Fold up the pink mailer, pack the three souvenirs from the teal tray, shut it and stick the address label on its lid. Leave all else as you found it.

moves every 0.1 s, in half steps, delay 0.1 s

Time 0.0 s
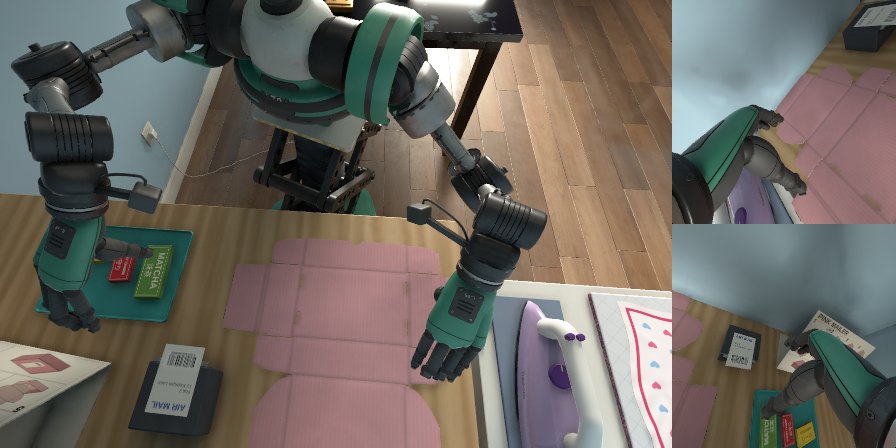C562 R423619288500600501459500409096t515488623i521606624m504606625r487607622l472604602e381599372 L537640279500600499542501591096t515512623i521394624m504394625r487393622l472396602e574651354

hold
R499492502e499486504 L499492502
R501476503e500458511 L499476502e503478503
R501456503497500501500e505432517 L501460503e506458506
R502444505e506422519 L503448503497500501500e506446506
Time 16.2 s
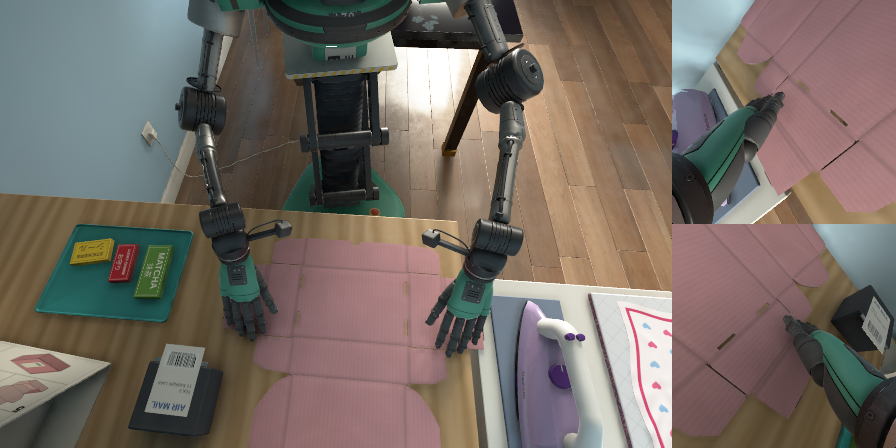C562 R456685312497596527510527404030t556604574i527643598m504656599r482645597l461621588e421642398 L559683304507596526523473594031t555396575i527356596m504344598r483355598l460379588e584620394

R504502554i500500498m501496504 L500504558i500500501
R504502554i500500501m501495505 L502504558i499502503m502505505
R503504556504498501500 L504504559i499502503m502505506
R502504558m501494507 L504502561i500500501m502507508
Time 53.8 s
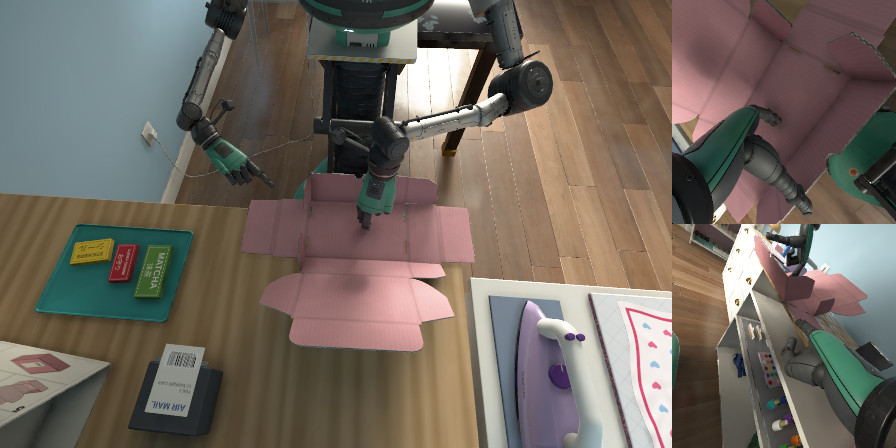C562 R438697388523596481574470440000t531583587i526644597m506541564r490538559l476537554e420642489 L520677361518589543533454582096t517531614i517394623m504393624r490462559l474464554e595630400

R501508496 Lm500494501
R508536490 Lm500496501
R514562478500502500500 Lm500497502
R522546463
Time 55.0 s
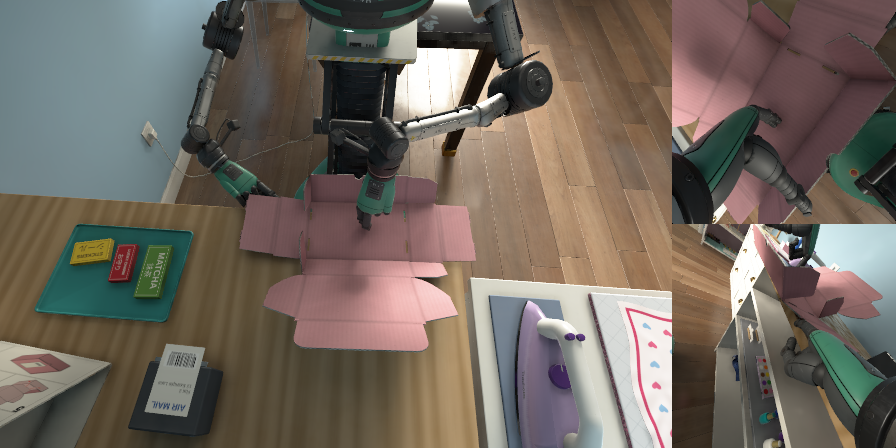C562 R446699374521597485580474447000t531583587i528642598m506541564r490538559l476537554e418646473 L519677361518589542533454582096t517531614i516395623m503394625r490462559l474464554e595630400

R509450476505474508500i498504494
R518454481505478508500i497503498 Lm504489498
R525458484505482508500i497498503
R530466487504488508500i498495507 Lm503490499
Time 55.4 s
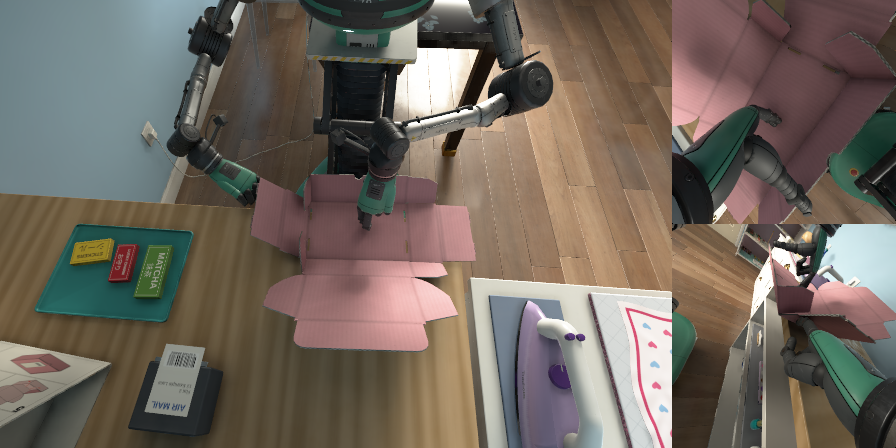C562 R447689370517598493591482462000t531583587i526644595m506541564r490538559l476537554e413643462 L520677361518589543533454582096t517531614i517395623m504394625r490462559l474464554e595630400

R532476493502494505500i500496505 Lm503492500
R531484496502498505500i503499502 L502516507m502493500
R527486497502500505500i506506494 Lm501494501
R509496499i509511487 Lm501495501
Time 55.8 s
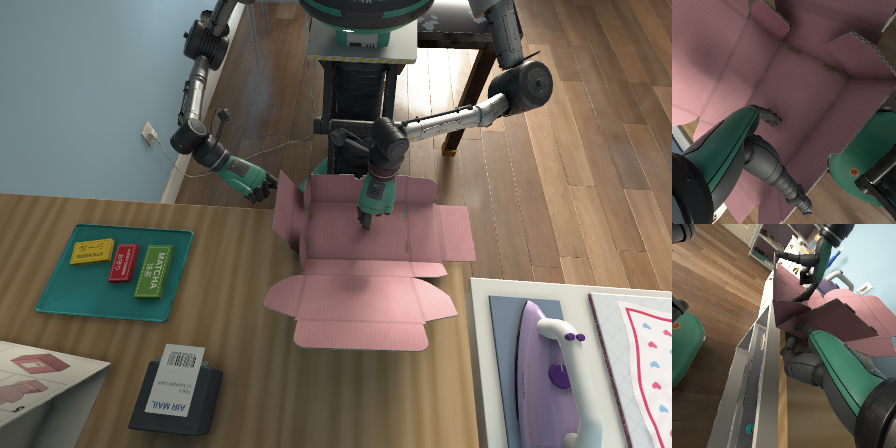C562 R453683368512599495593487467000t531583587i524637604m506541564r490538559l476537554e412643457 L520677361518589543533454582096t517531614i517395623m504394625r490462559l474464554e595630400

R489506500499500497500i509508490 Lm501496501
R469524504496504492500e506506519 Lm501495501
R457538508496508488500i500505493
R458548517496516488500i494505492 L504518508
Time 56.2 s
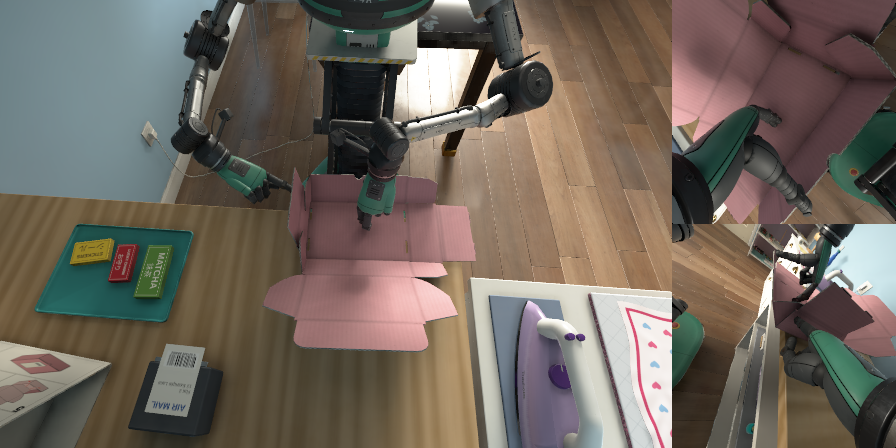C562 R452684369513599495593486465000t531583587i533646594m506541564r490538559l476537554e412643458 L520677361518589543533454582096t517531614i517395623m504394625r490462559l474464554e595630400

R468546529496524492500i489505492 Lm501494501
R493520555500528500500i488504492 Lm501493500
R516490580505526508500i497500500 Lm501492500
R529474591509526512500i505498502 Lm501490499
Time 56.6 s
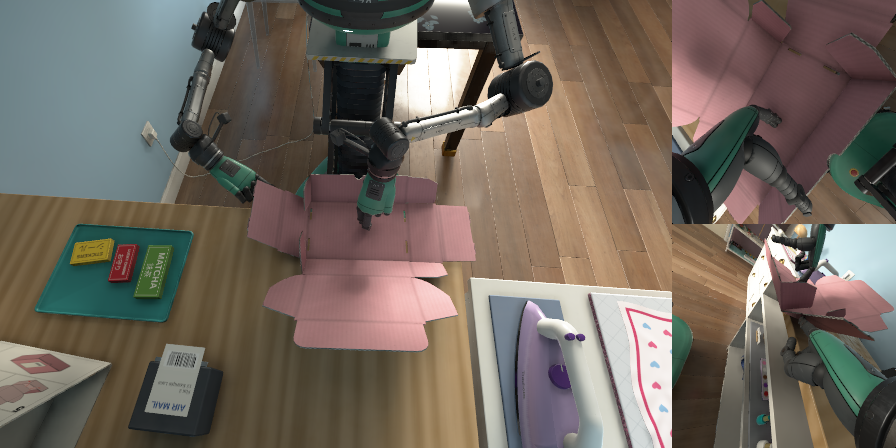C562 R446692376517598491585480452000t531583587i522649589m506541564r490538559l476537554e414644471 L519677361518589543533454582096t517531614i517395623m504395626r490462559l474464554e595630400

R536474588509524512500i511497504e515474599 Lm502489498
R559486555507516509500i506498503e524492558 Lm502489498
R581498517506508506500i501500499e524514509 Lm502489498
R579500488504502506500i498501499e521526476
